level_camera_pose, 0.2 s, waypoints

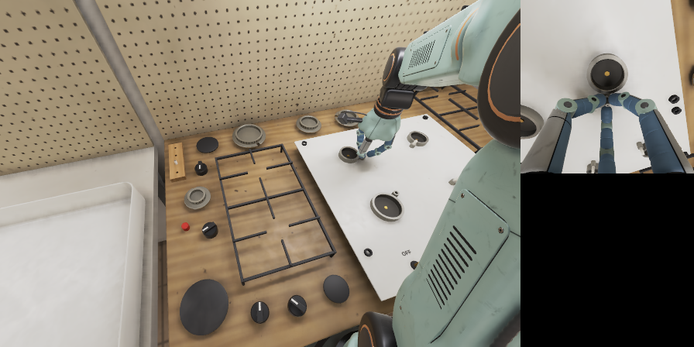R 305 457 428, 6 100 6, 68 -8 73, 8, tips 0 -11 145, 9 6 146, -13 7 146. Base. Head -17 53. Camera 1349, 0 79 61, 100 0 0
R576614357506600506568492573008t500500500i500500500m500500500 B500500500 E500500

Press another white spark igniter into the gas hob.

R576612357506600506568491573025t500492500i508504500m494504500
